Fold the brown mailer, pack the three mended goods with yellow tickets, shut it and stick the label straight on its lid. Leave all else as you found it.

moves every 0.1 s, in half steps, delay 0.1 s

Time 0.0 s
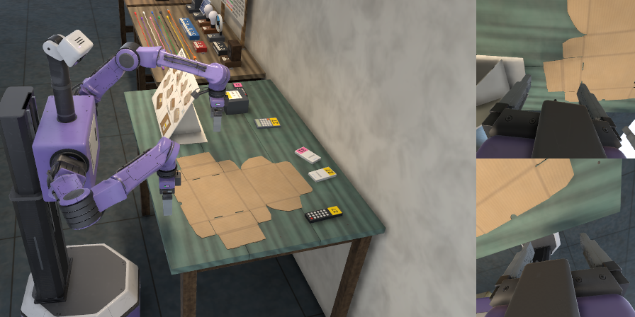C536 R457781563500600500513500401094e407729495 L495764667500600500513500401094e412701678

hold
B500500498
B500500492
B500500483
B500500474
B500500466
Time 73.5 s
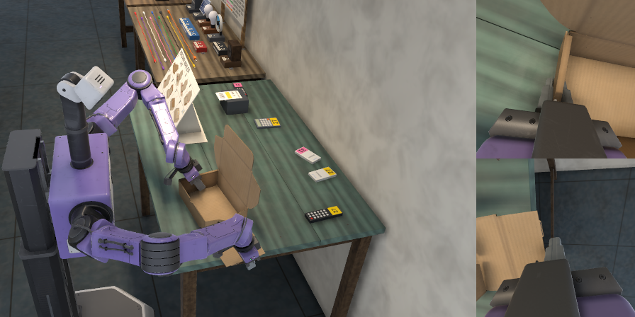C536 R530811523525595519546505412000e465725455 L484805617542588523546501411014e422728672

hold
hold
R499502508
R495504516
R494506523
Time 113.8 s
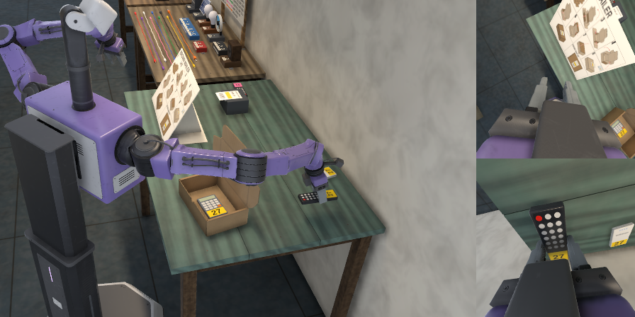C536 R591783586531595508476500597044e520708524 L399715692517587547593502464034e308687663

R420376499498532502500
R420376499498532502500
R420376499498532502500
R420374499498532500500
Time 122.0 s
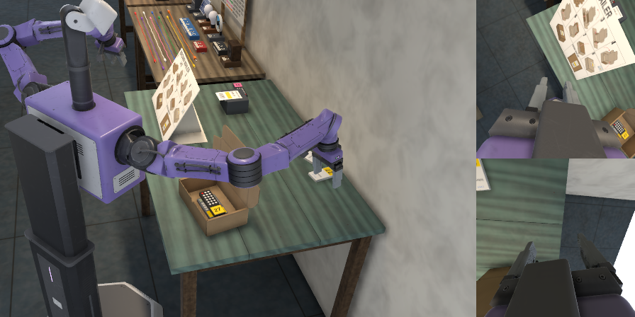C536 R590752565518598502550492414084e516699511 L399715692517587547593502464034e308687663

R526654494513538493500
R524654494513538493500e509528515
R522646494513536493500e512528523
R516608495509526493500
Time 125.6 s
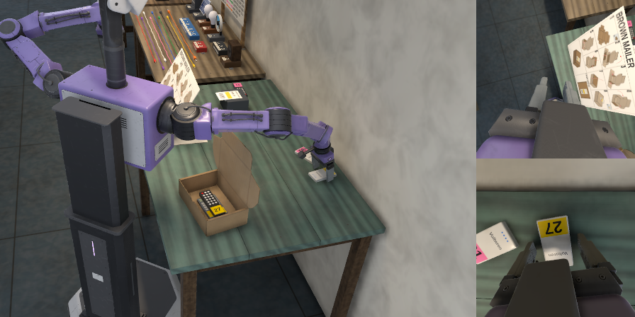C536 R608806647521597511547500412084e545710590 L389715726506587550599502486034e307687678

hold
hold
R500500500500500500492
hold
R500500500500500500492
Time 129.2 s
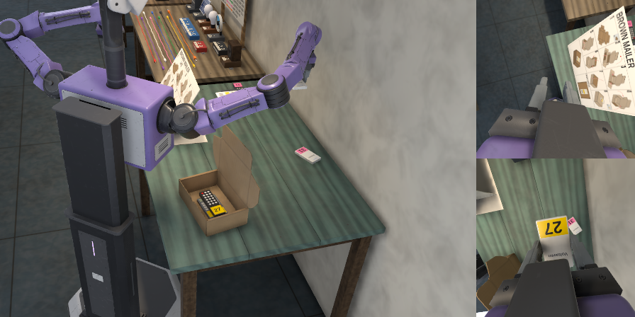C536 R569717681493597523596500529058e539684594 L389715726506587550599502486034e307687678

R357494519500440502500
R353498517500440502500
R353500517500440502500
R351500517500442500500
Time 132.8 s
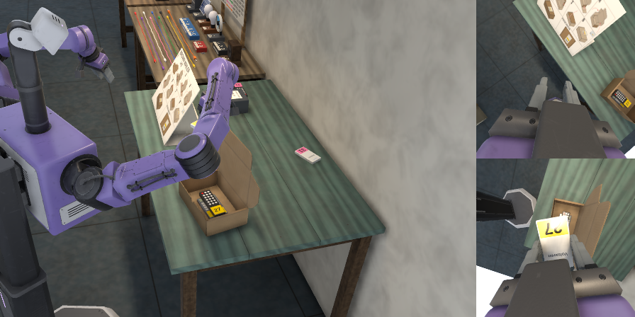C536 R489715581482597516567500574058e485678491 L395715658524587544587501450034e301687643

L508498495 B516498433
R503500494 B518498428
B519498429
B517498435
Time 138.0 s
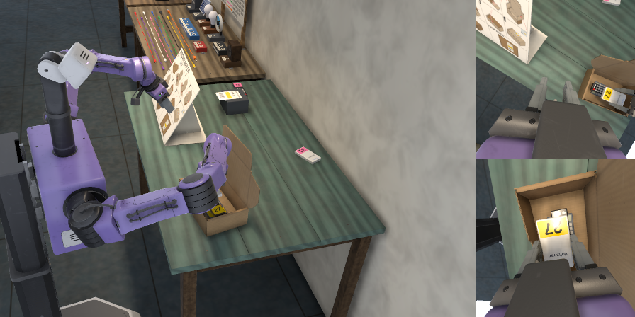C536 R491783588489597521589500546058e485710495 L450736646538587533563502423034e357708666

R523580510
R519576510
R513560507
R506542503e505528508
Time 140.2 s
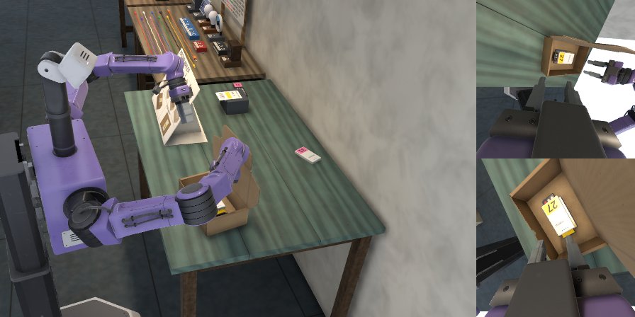C536 R500772575477593529597523505042e485708480 L470745635530581450536442427040e371712668

R547430419498572542500 L540514502517562462500e552516497
R549430421500572542500 L539512509522564460500
R549432421500572542500 L537512511524564458500
R549432421500572542500e476500430 L537512513524566458500
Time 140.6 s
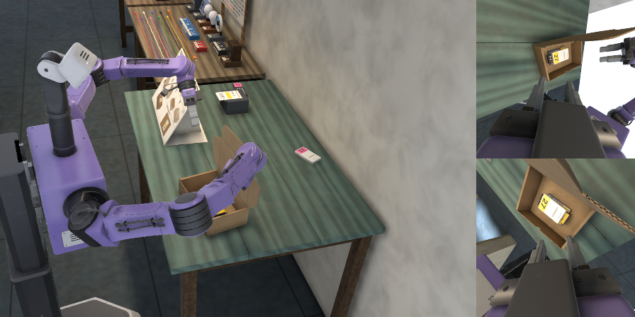C536 R507761562470587540584544468042e482705468 L477747635527578444499442419040e380715667

R547434423500572542500e476502436 L537512513526564457500
R544438434498570542500e477500448 L537512513526564457500
R541444448496568545500e481496464 L537512511526564457500
R536452475493562551500 L537512513526566457500
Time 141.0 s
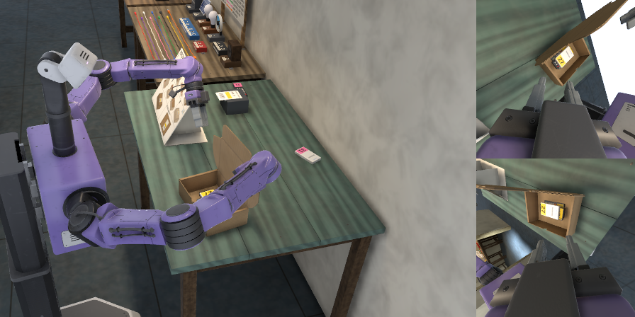C536 R515751550469580552553560440042e478705457 L483749637525580445458458420040e387716666

R530464501489556557500 L537512513526566457500
R526472524485550562500 L537512513526564457500
R524478538486548564500 L535514513525560462500
R522480542486548564500 L525510508518544472500
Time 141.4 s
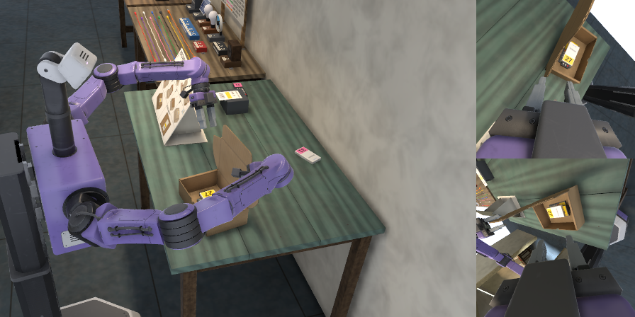C536 R520744548465573559512566426042e478704459 L489751639524582448424483437040e393718664

R520482542486548566500 L514504505511526483500
R520480542486548564500
R520482542486548564500
R520480544486550564500
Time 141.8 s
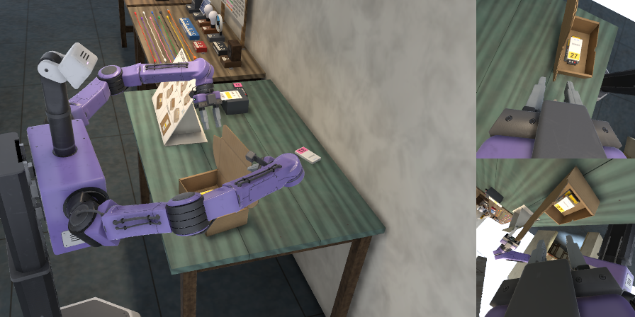C536 R524741555456563564469556423042e481703468 L493752640524583450412497453040e396719663

R520482542486550566500
R520482542486550566500
R520482542486550566500
R520480542486548564500
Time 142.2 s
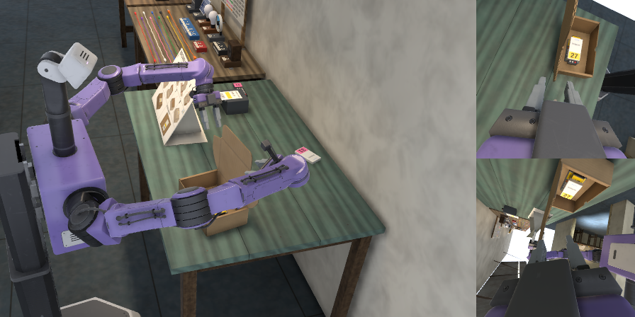C536 R527738561454553571433532433042e483705475 L493752640525583450412498453040e396719663

R520482540487546559500
R515486531490534543500
R510492517494520525500
R503496506
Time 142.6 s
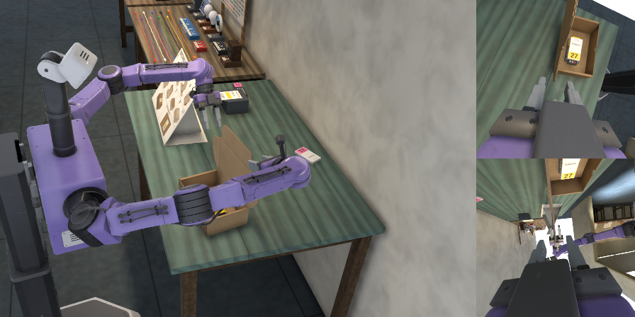C536 R530735568457543579413502451042e484705478 L493752640525583450412498453040e396719663

Re501506494
hold
hold
hold
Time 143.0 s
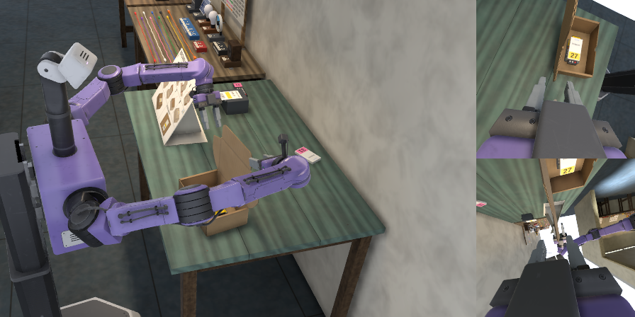C536 R530735569458542580411497454042e484706478 L493752640525583450412498453040e396719663

hold
R491506517504500496500 L503520490500496502500
R483514532505498491500 L508538481500494502500
R476520544507498487500 L513556471500492502500e504522502
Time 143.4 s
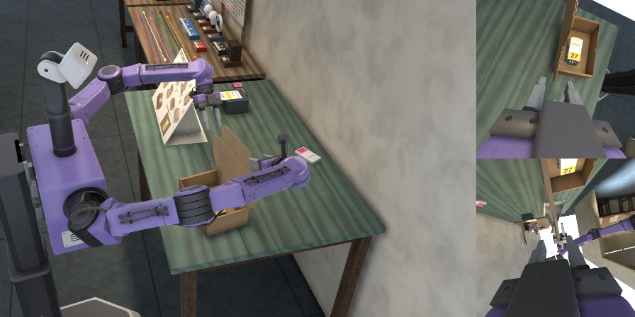C536 R530735570458542580411498454042e484706478 L493753639525583450412497452040e396720663

R474524551507498487500 L513558471498492502500e506524501
R472524551507498485500 L510544479e504520502
R474522549507498487500 L505524488
R481516534505500490500
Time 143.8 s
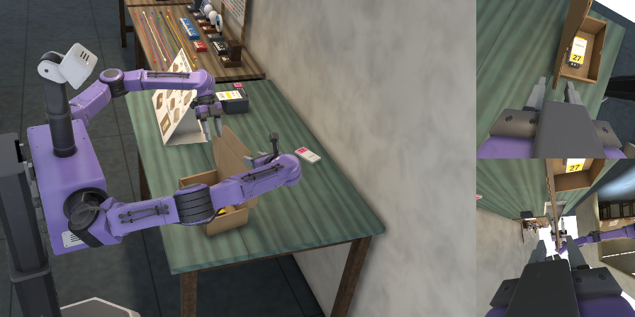C536 R526739578460542581412506453042e484706479 L495762635525583450414496449040e397723663

R490508519 L500502498
hold
L500500500500500500460
hold
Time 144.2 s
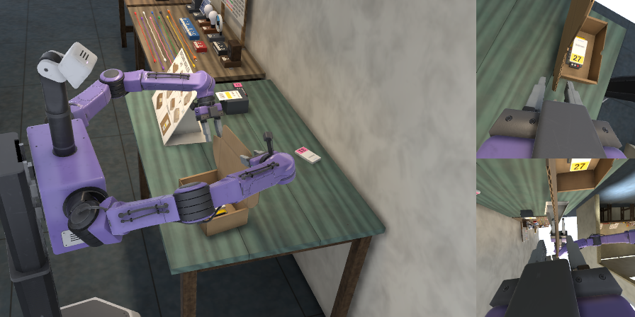C536 R524740581462542582412510453042e484705480 L495762635526583450414496449040e397723663

hold
hold
R498500500500500500460
hold
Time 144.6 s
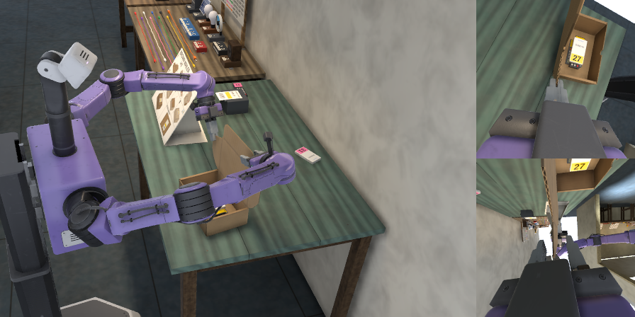C536 R524740581462542582412510454042e484705480 L495762635525583450414496449002e397723663

hold
hold
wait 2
R492504497514498473500
R483508491529498447500
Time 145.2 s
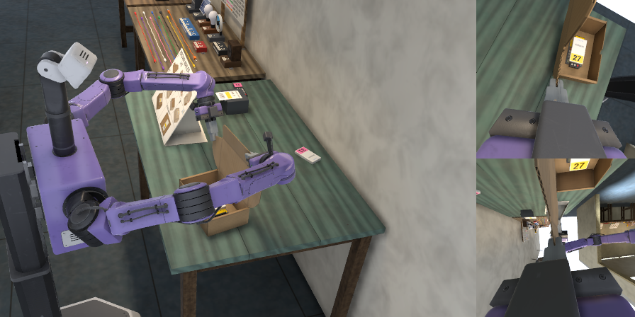C536 R524740581462542582412510454002e484705480 L495762635526583450414496449002e397723663

R475512486541498424500
R472516484545498416500
R475522486546498413500
R477524488546498413500
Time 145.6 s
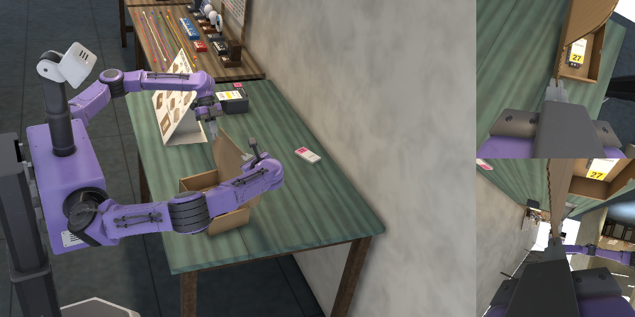C536 R521741579475538589421546459002e481704468 L495762635526583450414496449002e397723663

R479528490546498413500
R479530490547498415500
R483532493547498415500
R488534495546498413500
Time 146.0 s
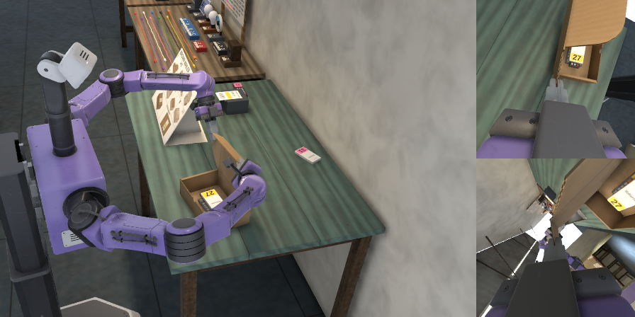C536 R518745578490522597453585476002e480716454 L495762635526583451414496449002e397723663

R492534497546498413500
R496534498546498413500
R500534502546498411500
R502534504546500411500e498608522
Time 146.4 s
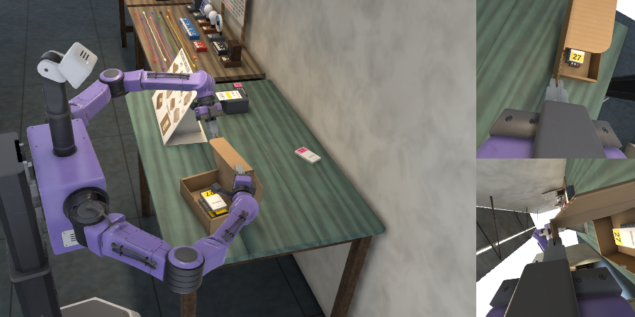C536 R516750577495500600498600499002e480734449 L495762635526584452414497449002e397723663

R507532507546500411500
R509530507545500416500
R507520507533500439500
R502512504519500464500
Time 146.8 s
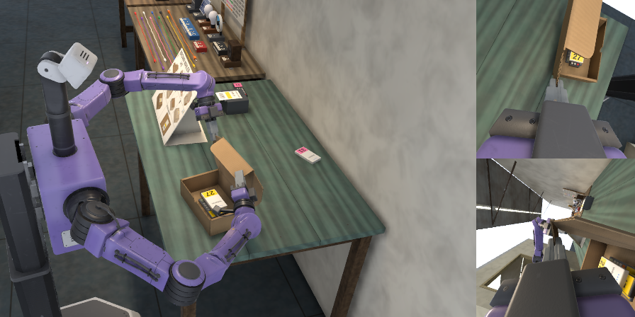C536 R518756577490479597543587523002e480750454 L495762635526584452414497449002e397723663

hold
hold
R498500502
hold
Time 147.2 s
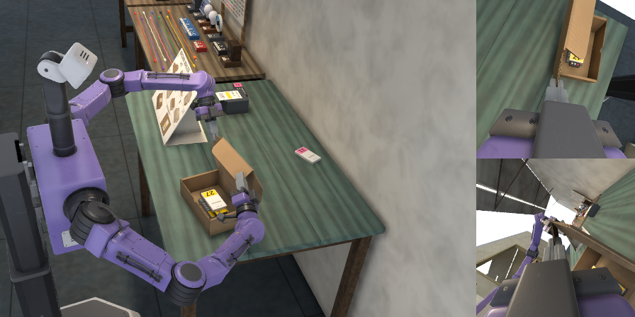C536 R518757577487473595556577530002e480754457 L495762635526584452414497449002e397723663

R496496500495500509500
R492490499485500530500
R490482481472500551518
R490476451464498566500
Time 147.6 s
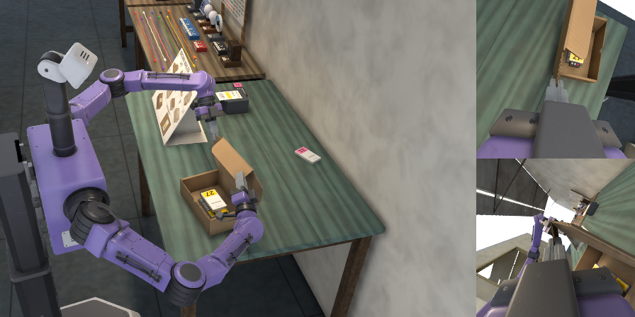C536 R518756577489476597549583526005e480753456 L495762635525584451414496449002e397723663

R497476420461496560521
R505482403464492541500
R514488410468482507500
R520494434469470469500
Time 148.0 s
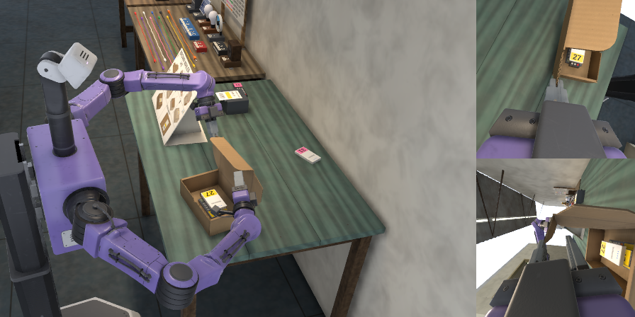C536 R517753566492493599522597509040e476741444 L495762635526584451414496448002e397723663

R526496455471458440500
R530498471469450424500
R532498475469448419500
R532498475468448415500
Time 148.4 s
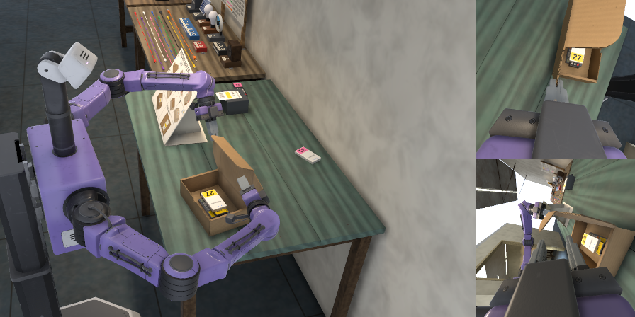C536 R521752558472514595548588501040e477735445 L495762635525584451414496449002e397723663

R532498475468448415500
R532498479470448416500
R533498487470446416500e529460574
R536502501470446416500e525460578
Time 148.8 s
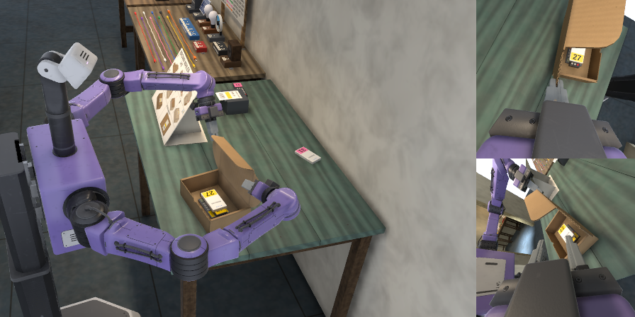C536 R526752554460545580581558508040e483728455 L495762635525584451414496449002e397723663

R535506515468448417500e521462578
R535512527468448417500
R529520536473454426500
R520530538481466445500
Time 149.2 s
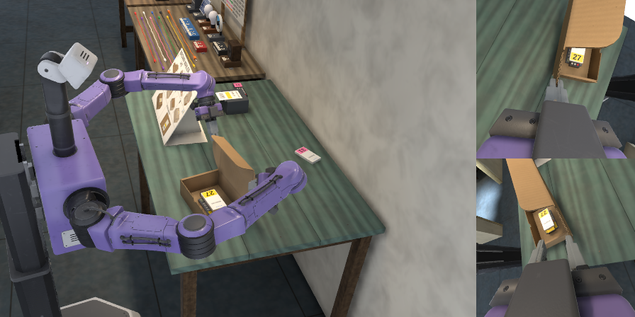C536 R531753556467573559594520527040e486722467 L495762635525584451414496449002e397723663

R508540539489480467500
R495550539494490482500
R491544531
R492530519
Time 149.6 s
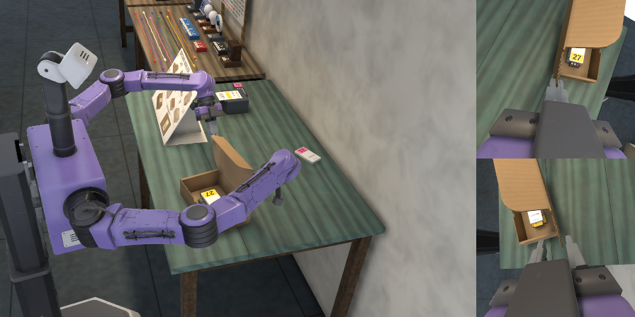C536 R533759563476583551593505537040e488720475 L495762635525584451414496449002e397723663

R495514509500500500460
R498504502500500500500
hold
hold
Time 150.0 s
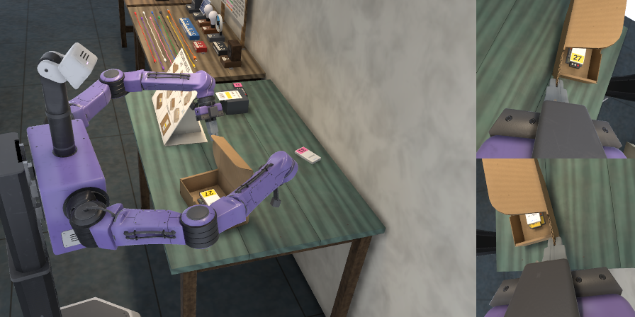C536 R532762564476583550593504537002e488721475 L495762635525584451414496449002e397723663

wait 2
R492500501502526496500 L493500493501474494500
R484500499503552492500e481490423 L489500487503448490500
R476502498507572487500 L484502481505424486500
R470504501509578485500 L484504477505416484500
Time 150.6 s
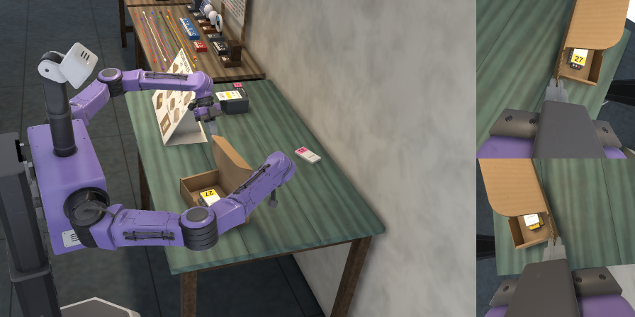C536 R532762564483583553596503528002e487720471 L494762634531584455420498440002e393722665

R472506505511580487500 L488506475505416484500e433482516
R475508508511580489500e471466450 L492506473502416482500e455480508
R475508512513580491500e479464472 L495508470500416482500e480478500
R475510516515580491500e488462495 L499510470498416482500e503474494
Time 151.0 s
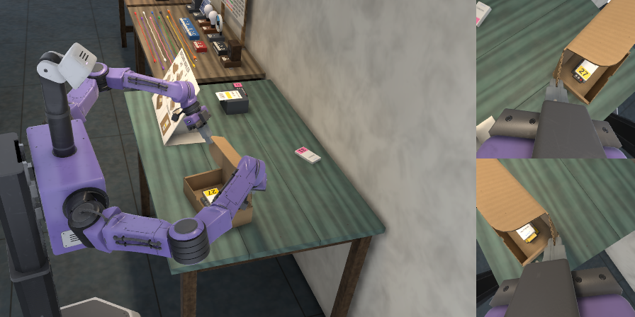C536 R527763564514580558598494483002e482716457 L492763631555581478455506411002e382720668

R478512520517580492500e496460518 L503510470496418480500e529470485
R480512524517578492500e503462538 L507510471496418480500e550470479
R482514528520578494500e511466559 L513510471496418478500e572470469
R487514529522578494500e515468579 L518510472494418478500
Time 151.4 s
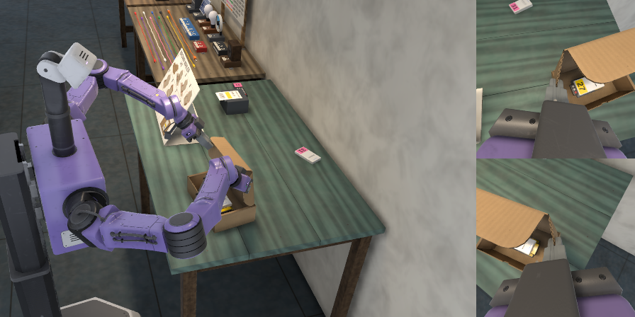C536 R523764567544573552581493441002e480710458 L491764626567574506501507400002e384715666

R491514533524578494500e519474595 L524512474492418477500
R493518531525574492500 L522514474493424472500
R489532517532552475500 L508528479504448459500
R482550502534524453500 L490544483521474444500
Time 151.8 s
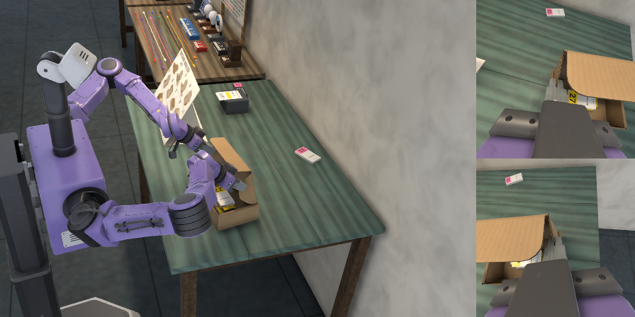C536 R521765571566566536548500412002e482705471 L494766621567566534546500411002e399710659

R477564486532500437500e526568518 L475558488536500436500e545552488
R474566480528488435500 L469560489541510440500
R480550484520488454500 L477544492530512457500
R487532489 L485526493
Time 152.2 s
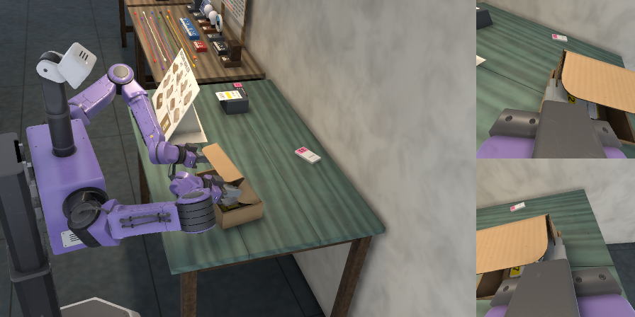C536 R518773571585535540542503409002e486713477 L492774619580536547552496415002e407716656

R493514495503498494500
L498502498502500500500
R498506498
hold
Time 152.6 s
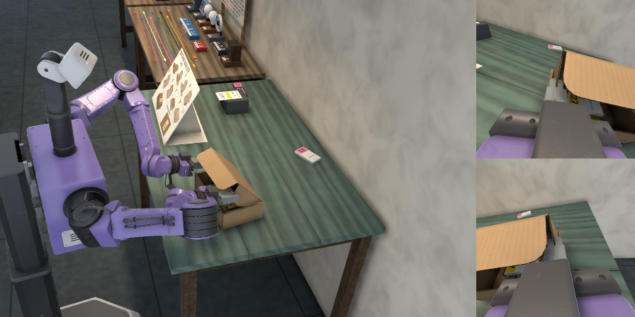C536 R516776570587523544545502411002e488718478 L490777618585524547549497413002e409720655

L502500500
L502500504500502502510
L505500508504508504500
L492498503504510504500
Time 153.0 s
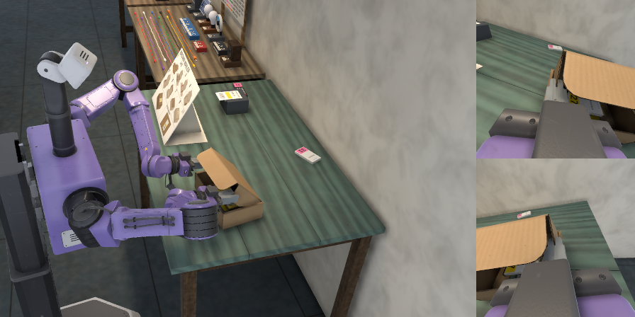C536 R516776570587523544545502411002e488718478 L490777618585524547549497413007e409720655

L463494487
L441492491495496510500
L436492520482480528500
L459488552472480549500e419466537
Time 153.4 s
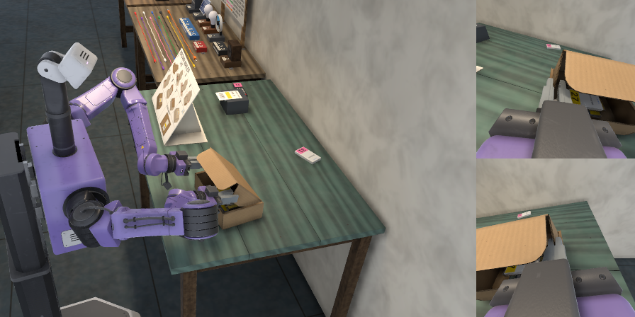C536 R516776570587523544545502411002e488718478 L486776618586525544546500411012e406718657

L492480567462496566500e388456544
L526470562452518571488e381462541
L557462549442536566500e406474529
L585460532434544550500e449494517
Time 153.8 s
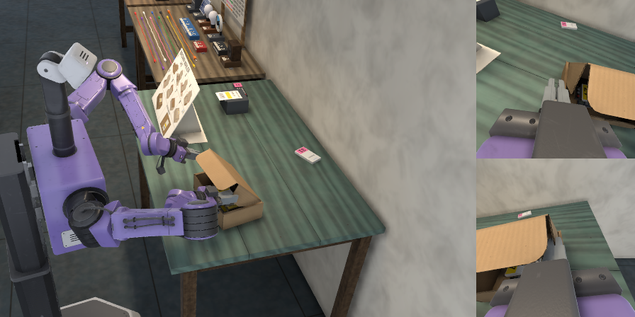C536 R516776570587523544545502411002e488718478 L482775627571557542551500414000e392713663

L614462516426548529500e497516506
L633470500425546511500e542536496
L639480483426542501500e571554488
L627496460434536498500e588564478
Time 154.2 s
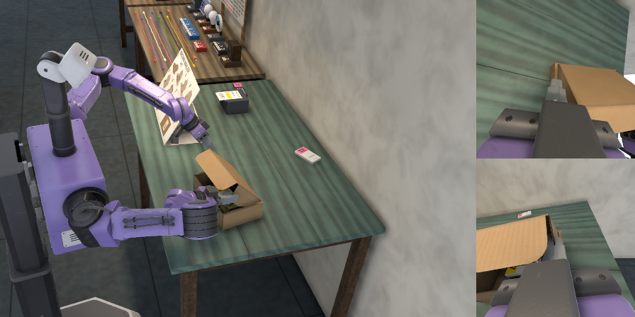C536 R516776570587523544545502411002e488718478 L497769631560580499531476408000e388713665

L605518434445528497500e588568472
L569536419462520497500
L525546425478512498500
L497544446
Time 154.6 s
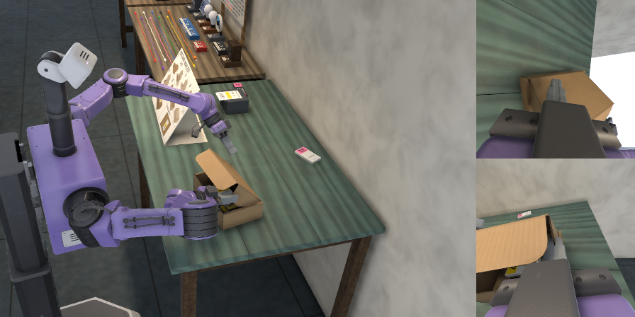C536 R516776570587523544545503411002e488718478 L515770623557574464516447416000e402723661

L487532469
hold
hold
R502506500496500502510
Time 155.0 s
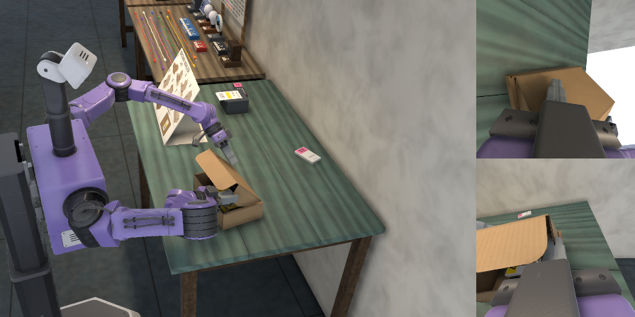C536 R516776570587523544545503411002e488718478 L514775616557572460513444418000e403725660

hold
R491502493494500501500
R464494481
R454490460493506509500
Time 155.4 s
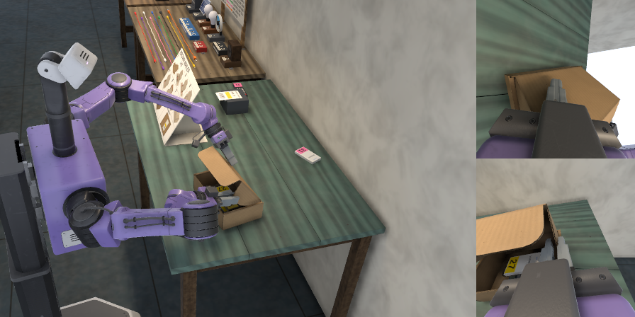C536 R516777570587524544545501411012e487718478 L514776616556572460513444418000e403725660

R474490436488518527500
R514486432478522548500
R548480450470506569500e459444407
R558464475465488581518e454438414
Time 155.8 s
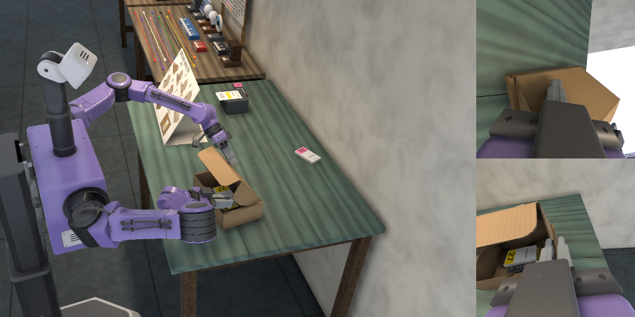C536 R511776562586536537539501408012e486715472 L514775616557572459513444418000e403725660

R545444492466478585500e457436442
R512420503465482581500e467430491
R469404509460494572500e476420540
R434410526457502560500
